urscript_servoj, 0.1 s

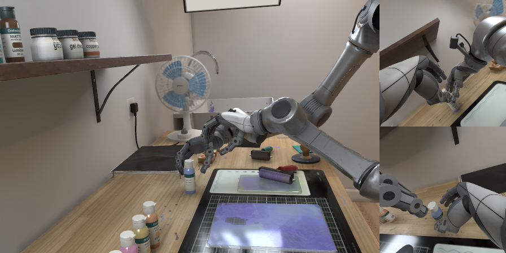R joints 27 19 -48 90 10 -32 93, 668 50 71, 11 81 -58, 99 -14 0, 55, tips 13 16 134, 25 86 135, 6 87 135, -11 87 132. L joints 8 17 -40 117 -22 -45 40, 589 54 143, 57 -21 -79, -75 27 -61, 36, tips 14 -24 134, 25 -77 135, 6 -77 135, -11 -77 131. Torso joints 794. Camera 445 988 406, 22 -95 -21, -97 -22 -7
servoj([0.4684, 0.3341, -0.8438, 1.5714, 0.1717, -0.5657, 1.6169]) # right
rq_move(120) # right
set_thumb([0.013, 0.016, 0.134]) # right
set_index([0.025, 0.086, 0.135]) # right
set_middle([0.006, 0.087, 0.135]) # right
set_ring([-0.011, 0.087, 0.132]) # right
servoj([0.1325, 0.3020, -0.7012, 2.0362, -0.3823, -0.7921, 0.6907]) # left
rq_move(166) # left
set_thumb([0.014, -0.024, 0.134]) # left
set_index([0.025, -0.077, 0.135]) # left
set_middle([0.006, -0.077, 0.135]) # left
set_ring([-0.011, -0.077, 0.131]) # left
set_torso([0.794])

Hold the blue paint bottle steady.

servoj([0.4666, 0.2880, -0.8478, 1.5099, 0.1268, -0.5413, 1.6320]) # right
set_thumb([0.013, 0.015, 0.134]) # right
servoj([0.1800, 0.2847, -0.6838, 1.9311, -0.3699, -0.7267, 0.7006]) # left
set_middle([0.007, -0.077, 0.135]) # left
